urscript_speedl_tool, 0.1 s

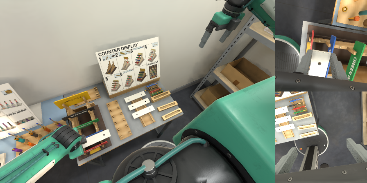R 352 325 493, 0 100 0, 92 0 39, 110. L -246 648 112, -15 99 8, -43 -14 89, 40. Base. Camera 1580, 4 83 55, 100 -5 0

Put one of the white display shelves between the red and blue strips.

speedl(in_tool([0.000, 0.000, 0.000, 0.00, 0.00, 0.00]), a=5) # right
rq_move(0) # right
speedl(in_tool([0.048, -0.021, 0.146, 0.00, 0.00, 0.00]), a=5) # left
rq_move(169) # left
set_base([0.000, 0.000, 0.00])
